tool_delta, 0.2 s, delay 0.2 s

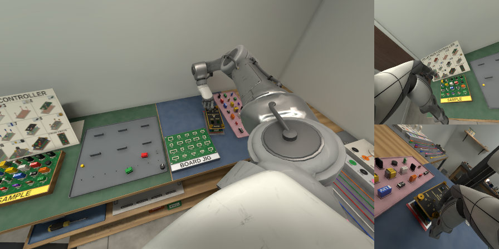R 127 583 662, 0 100 0, 40 0 -92, 14, tips 16 29 122, 18 72 124, 7 47 80, -11 43 71. L -598 225 108, 0 100 0, 63 0 -77, 104, tips 9 10 133, 25 -112 135, 6 -113 135, -11 -113 131. Base. Head -39 48. Camera 642, 0 75 66, 100 0 0

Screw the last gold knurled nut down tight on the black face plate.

R500500500500500500493t501505500i501495500m500500500r500500500 L500500500500500500500 B500500500 E501500
